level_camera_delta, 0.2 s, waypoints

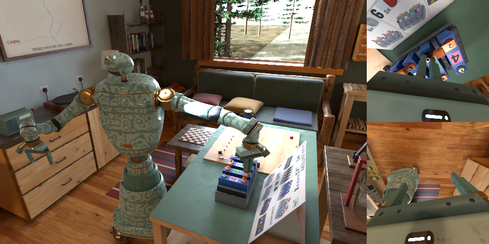R -815 754 1164, 1 100 9, -98 0 17, 110. L 275 657 917, -1 100 1, -95 0 -32, 9. Base. Camera 802, -1 41 91, 100 2 0

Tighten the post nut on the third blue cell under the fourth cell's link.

R500500500500500500500 L499500499500501500491
